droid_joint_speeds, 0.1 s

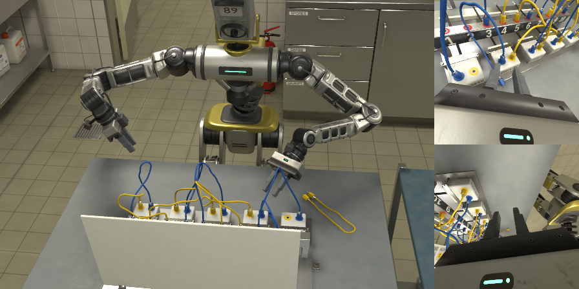R joints 48 73 -34 102 -70 100 109, 379 -320 201, -9 47 -88, -98 -18 1, 28. L joints 17 57 -37 129 -146 44 24, 450 151 106, 69 -47 -55, -57 -82 -2, 28. Torso joints 420. Base. Camera 1820 221 1240, -81 -14 -57, -15 99 -4

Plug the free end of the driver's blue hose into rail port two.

[0.00, 0.00, 0.00, 0.00, 0.00, 0.00, 0.00, 0.74, 0.92, -0.37, -0.37, -0.17, 0.76, 1.59, -0.22, 0.75, 0.000, 0.000, 0.000, 0.00]
